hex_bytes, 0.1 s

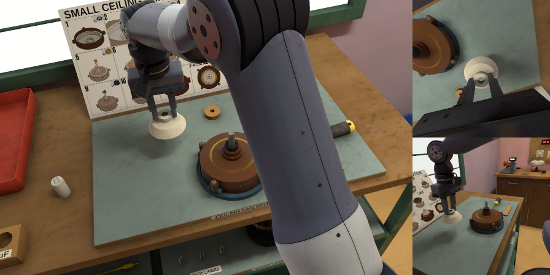R -139 534 577, 0 100 1, -99 0 -15, 32. Base. Camera 674, -6 73 68, 100 8 0

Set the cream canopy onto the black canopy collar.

89C72976F800800800FE6800800800
